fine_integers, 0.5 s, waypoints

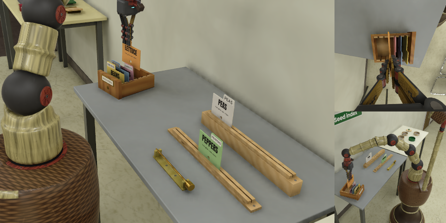R 744 129 220, 2 5 -100, -94 34 0, 2. Base. Camera -656 -765 775, 79 39 -48, 46 -89 4
74372,12882,21957,-17781,25406,459,238,0,0,0

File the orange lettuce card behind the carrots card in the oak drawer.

74924,14275,19536,-17726,25335,471,0,-3,-5,1
